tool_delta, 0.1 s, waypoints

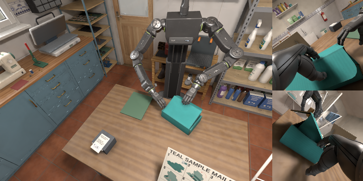R 123 916 717, 26 91 -33, 56 -42 -72, 72, tips 13 -2 105, 18 81 105, 4 84 104, -11 81 103, -23 82 89. L 291 848 690, -32 94 -14, 57 31 76, 47, tips 13 -12 105, 18 -68 105, 3 -76 105, -10 -73 102, -23 -68 92. Base. Camera 1832, -6 71 70, 100 9 0

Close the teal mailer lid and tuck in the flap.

R500498506502501500498t500500500i500500501m500496501r500501500l500500500 L522500499498504512499t500501500i500502500m500500500r500500500l500499500 B500500500
